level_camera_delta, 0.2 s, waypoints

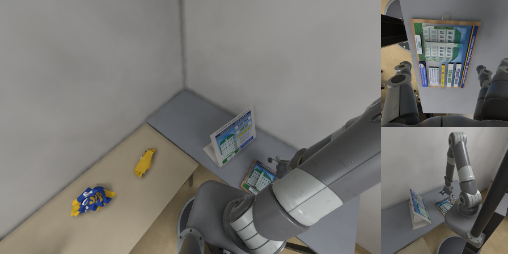R 496 833 204, 0 100 0, 64 0 77, 152, tips 0 -93 176, 30 125 157, 0 91 178, -30 124 157. Base. Camera 988, 0 83 56, 100 0 0

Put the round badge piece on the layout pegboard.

done
